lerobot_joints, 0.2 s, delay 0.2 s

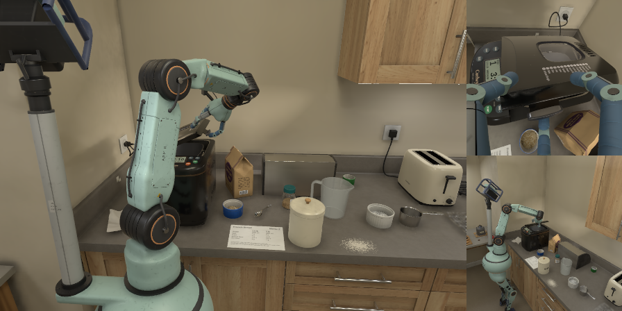R joints 34 7 95 52 88 -5, 449 -67 394, 32 70 -64, 82 -54 -18, 83, tips 0 -49 147, 42 24 147, -44 25 147. Torso joints 313. Base. Camera -643 -277 699, 93 7 -37, 8 -100 -1
{"j1.pos": 34.5, "j2.pos": 6.7, "j3.pos": 94.9, "j4.pos": 51.9, "j5.pos": 88.0, "j6.pos": -5.0, "grip.pos": 58, "thumb_x.pos": 0.0, "thumb_y.pos": -48.9, "thumb_z.pos": 146.8, "index_x.pos": 42.3, "index_y.pos": 24.4, "index_z.pos": 146.9, "middle_x.pos": -43.6, "middle_y.pos": 24.6, "middle_z.pos": 146.6, "t1.pos": 313.0, "forward.pos": 0.0, "left.pos": 0.0, "turn_left.pos": 0.0}

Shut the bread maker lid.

{"j1.pos": 37.8, "j2.pos": 14.7, "j3.pos": 96.8, "j4.pos": 55.8, "j5.pos": 92.0, "j6.pos": -12.0, "grip.pos": 57, "thumb_x.pos": 0.0, "thumb_y.pos": -48.1, "thumb_z.pos": 146.6, "index_x.pos": 42.5, "index_y.pos": 24.7, "index_z.pos": 146.9, "middle_x.pos": -39.9, "middle_y.pos": 23.1, "middle_z.pos": 146.0, "t1.pos": 313.1, "forward.pos": 0.0, "left.pos": -0.2, "turn_left.pos": 0.0}
